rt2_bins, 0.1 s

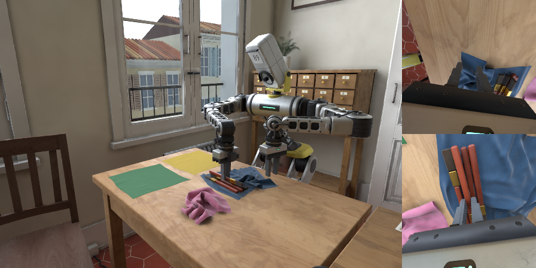R 509 47 780, -1 -1 -100, -100 9 0, 11. L 389 194 803, 0 0 -100, 97 -24 0, 32. Base. Camera 1269 690 1210, -67 -70 -24, -72 69 -1

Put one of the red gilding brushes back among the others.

0 128 128 128 128 128 127 194 128 128 128 128 128 128 182 128 128 128
